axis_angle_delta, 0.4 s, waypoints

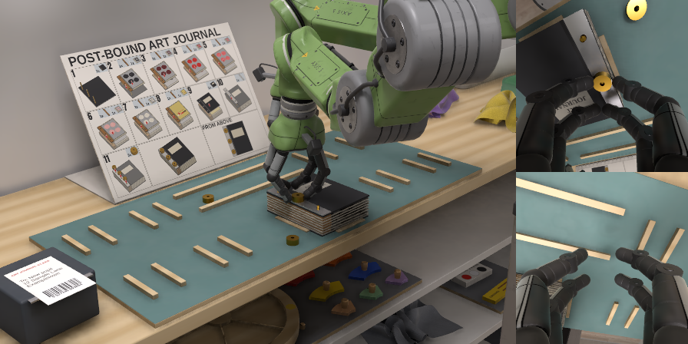R 560 -108 85, 0 0 -100, 27 -96 0, 32, tips 19 -24 147, 18 24 146, -18 24 146, -18 -24 147. L 411 38 65, 11 -5 -99, 42 91 0, 20, tips 19 19 146, 18 -17 145, -18 -8 142, -18 8 143. Base. Camera -495 939 626, 69 -62 -38, -67 -74 -2

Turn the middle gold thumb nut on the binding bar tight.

right position: 0.0 0.0 0.0; gripper: 3.2; thumb: 0.0 0.0 0.0; index: 0.0 0.0 0.0; middle: 0.0 0.0 0.0; ring: 0.0 0.0 0.0
left position: 0.0 0.1 0.5; rotation: 0.09 0.23 0.97 3.6; gripper: 2.4; thumb: 0.0 0.0 0.0; index: 0.0 -0.4 0.1; middle: 0.0 -0.2 0.0; ring: 0.0 0.1 0.0
base: 0.0 0.0 0.0
